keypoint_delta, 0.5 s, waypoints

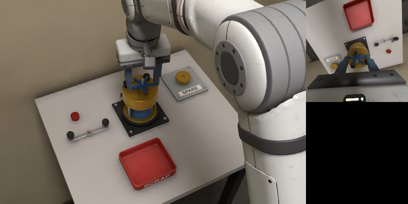R -5 624 578, 0 100 -1, -97 0 -24, 54. Camera 763, 2 77 64, 100 -3 0

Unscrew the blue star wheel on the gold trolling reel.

R500498501512500498486501502
